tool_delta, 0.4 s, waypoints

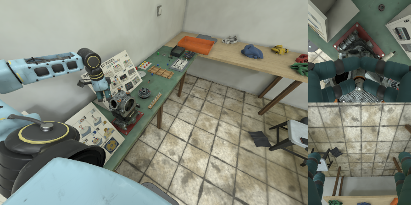R 482 327 57, 17 94 29, -85 0 52, 112, tips 19 -66 131, 19 66 131, -19 66 131, -19 -66 131. L -254 443 421, 0 100 0, -29 0 96, 0, tips 18 7 108, 19 -6 108, -19 -12 109, -19 12 109. Base. Head 31 49. Camera 1465, 0 75 66, 100 0 0

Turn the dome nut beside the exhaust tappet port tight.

R500500500500499500500t500500500i500500500m500500500r500500500 L499506500500500532501t500497497i500505495m500509493r500491493 B500500500
